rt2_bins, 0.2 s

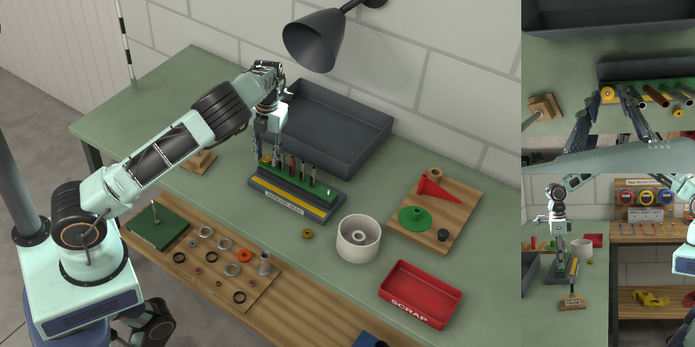R 552 214 892, 0 1 -100, 64 -77 -1, 39. Base. Camera 45 -849 2025, 29 64 -71, 91 -42 -1

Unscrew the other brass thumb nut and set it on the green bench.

0 128 128 128 128 128 129 184 128 128 128
